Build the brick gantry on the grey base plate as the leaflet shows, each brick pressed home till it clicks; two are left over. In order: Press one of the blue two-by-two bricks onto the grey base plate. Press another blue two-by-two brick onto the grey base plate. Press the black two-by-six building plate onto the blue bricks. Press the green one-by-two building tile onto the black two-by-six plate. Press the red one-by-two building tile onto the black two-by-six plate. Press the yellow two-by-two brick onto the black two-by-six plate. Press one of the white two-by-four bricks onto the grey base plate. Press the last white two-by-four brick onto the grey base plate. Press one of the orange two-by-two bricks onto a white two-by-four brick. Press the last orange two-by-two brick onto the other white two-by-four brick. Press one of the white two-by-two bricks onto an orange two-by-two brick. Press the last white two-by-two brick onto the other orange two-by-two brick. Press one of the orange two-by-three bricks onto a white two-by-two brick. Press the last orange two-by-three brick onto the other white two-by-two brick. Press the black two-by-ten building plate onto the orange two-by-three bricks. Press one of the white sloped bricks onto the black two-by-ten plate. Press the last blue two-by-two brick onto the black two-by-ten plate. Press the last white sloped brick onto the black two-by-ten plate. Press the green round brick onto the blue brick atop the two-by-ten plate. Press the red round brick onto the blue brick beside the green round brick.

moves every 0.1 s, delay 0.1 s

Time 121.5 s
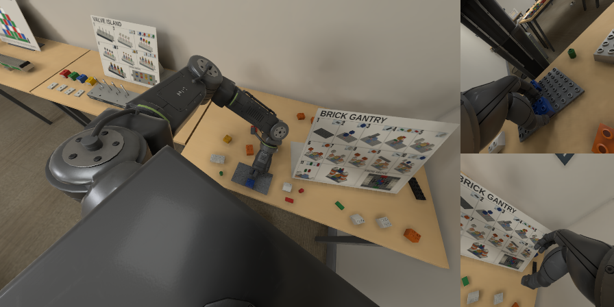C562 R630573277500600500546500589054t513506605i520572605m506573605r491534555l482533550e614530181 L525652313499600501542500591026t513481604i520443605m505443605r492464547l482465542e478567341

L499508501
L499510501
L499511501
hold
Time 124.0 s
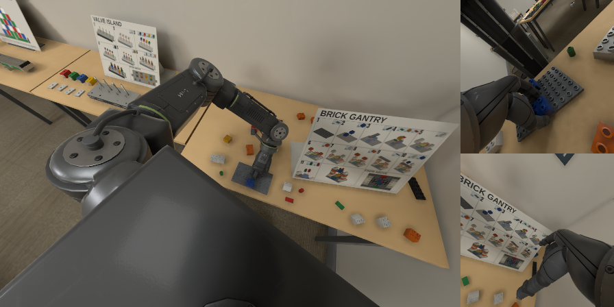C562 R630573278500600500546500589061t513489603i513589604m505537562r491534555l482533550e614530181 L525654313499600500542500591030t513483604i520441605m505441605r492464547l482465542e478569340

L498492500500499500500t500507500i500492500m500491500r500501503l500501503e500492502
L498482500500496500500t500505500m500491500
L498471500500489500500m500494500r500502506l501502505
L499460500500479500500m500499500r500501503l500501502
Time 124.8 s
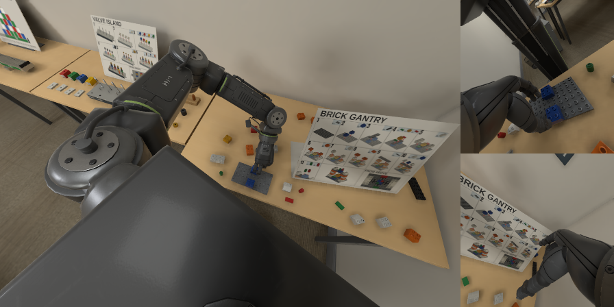C562 R630573277500600500546500589061t513489603i513589604m505537562r491534555l482533550e614530181 L525633314499600501504499600044t513490604i520432605m505432605r492466553l482467547e464556345

Re500498501 L496447508499463500500r500500502l500500501e455471501
L495447509499463500500l500500501e455473498
L495447512499463499500l500500501e455473495
L494448514500463499500l501500501
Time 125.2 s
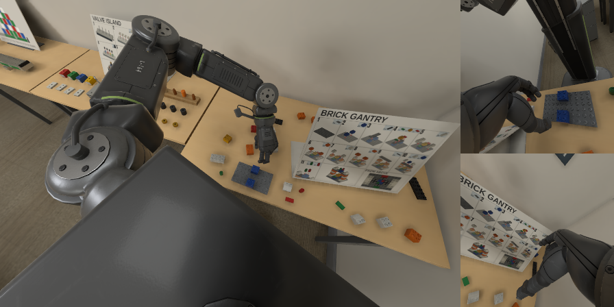C562 R630573277500600500546500589061t513489603i513589604m505537562r491534555l482533550e614530181 L524618317499600500468499595044t512490604i520432605m505432605r492466555l482467548e449546345

L494449517500463500500
L493450519500463500500l501500501
L492452521499463500500l500500501
L491453524499463500500
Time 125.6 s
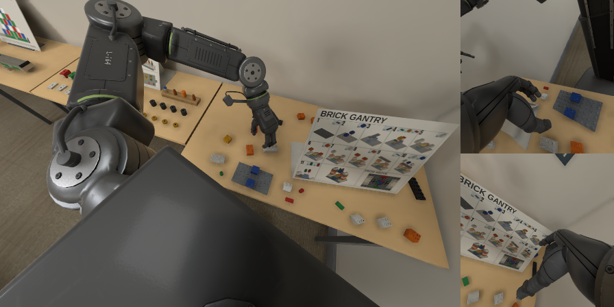C562 R630573277500600500546500589061t513489603i513589604m505537562r491534555l482533550e614530181 L522599323499600500428499570044t512490604i520432605m505432605r492466555l482467550e435539341

L490455526499463500500e466484484
L489457530500463500500
L489459533500463500500
L488462536500463500500
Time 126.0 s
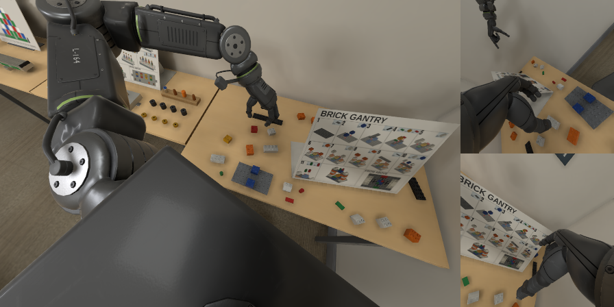C562 R630573277500600500546500589061t513489603i513589604m505537562r491534555l482533550e614530181 L519585333499600499406500534044t512490604i520432605m505432605r492466555l482467550e425535336

L487465538500463500500
L485469541501463500500
L485473544501463500500
L484478546501463500500
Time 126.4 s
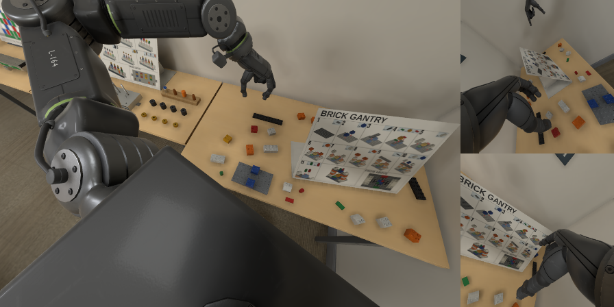C562 R630573277500600500546500589061t513489603i513589604m505537562r491534555l482533550e614530181 L515575344500600499400500498044t512490604i520432605m505432605r492466555l482467550e419534332

L484483547501463500500
L483488549501463501500e499494498
L484494547501466501500e502494500
L486501541501470501500e503494501
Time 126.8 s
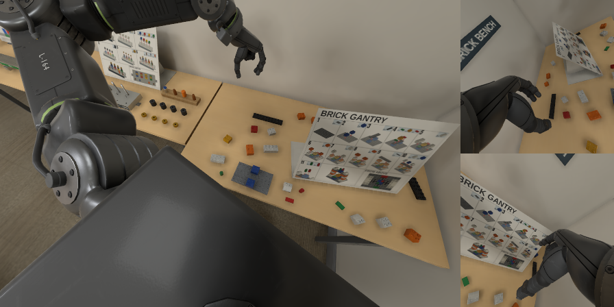C562 R630573277500600500546500589061t513489603i513589604m505537562r491534555l482533550e614530181 L510570360500600499410500457044t512490604i520432605m505432605r492466555l482467550e417533331

L489506531501476500500
L492509520501482501500
L496508510501489501500
L498505504
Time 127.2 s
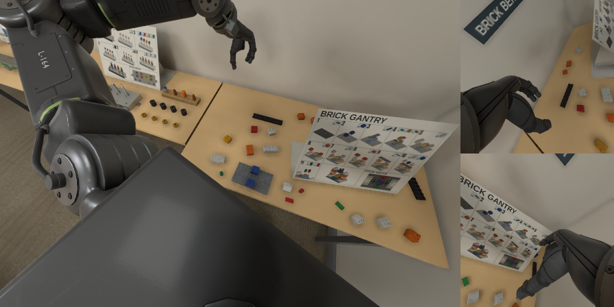C562 R630573277500600500546500589061t513489603i513589604m505537562r491534555l482533550e614530181 L507572371500600499425500434044t512490604i520432605m505432605r492466555l482467550e418533331

hold
hold
hold
B503497500
